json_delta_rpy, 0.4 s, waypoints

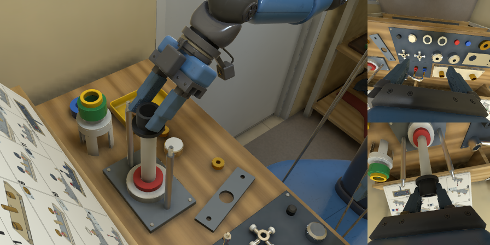R 689 -109 215, 71 7 -71, -10 100 0, 39. L 467 221 184, 28 0 -96, 0 100 0, 94. Base. Camera 916 297 703, -41 -54 -73, -84 54 6

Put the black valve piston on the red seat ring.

{"right": {"position": {"x": -0.4, "y": 0.2, "z": -92.8}, "rotation": {"roll": -0.1, "pitch": 0.0, "yaw": 0.1}, "grip": 0.29}, "left": {"position": {"x": -0.1, "y": 0.0, "z": 0.0}}, "base": {"forward": -0.1, "left": 0.0, "turn_left": 0.0}}
